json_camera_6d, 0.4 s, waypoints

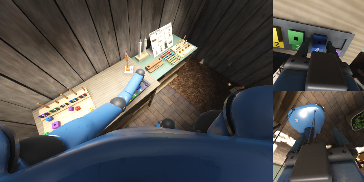R 186 306 736, 0 47 88, 99 -12 7, 94. L 3 -57 921, -12 37 92, 71 -62 34, 61. Base. Camera 1648, 0 -48 -88
{"right": {"position": [0.186, 0.306, 0.736], "rotation": [-0.139, -0.873, 0.467, 0.990, -0.121, 0.067], "gripper": 0.094}, "left": {"position": [0.003, -0.057, 0.921], "rotation": [-0.698, -0.692, 0.184, 0.706, -0.622, 0.337], "gripper": 0.061}, "base": [0.000, 0.000, 0.000]}

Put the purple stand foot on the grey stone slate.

{"right": {"position": [0.185, 0.306, 0.736], "rotation": [-0.139, -0.873, 0.467, 0.990, -0.122, 0.067], "gripper": 0.094}, "left": {"position": [-0.119, 0.001, 0.865], "rotation": [-0.645, -0.748, 0.157, 0.751, -0.582, 0.312], "gripper": 0.066}, "base": [0.000, 0.000, 0.000]}
